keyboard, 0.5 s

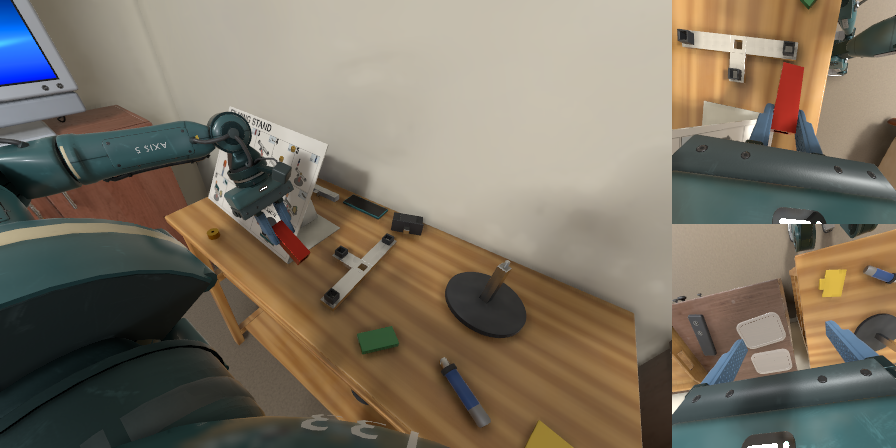R 434 239 -12, 0 100 0, -78 0 62, 110. L -111 353 402, 31 94 -12, -70 14 -70, 29. Base. Head 39 39. Camera 492, 0 63 77, 100 0 0

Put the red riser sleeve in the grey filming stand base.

L> d119 r41 s47 i18 e9 j12 x29
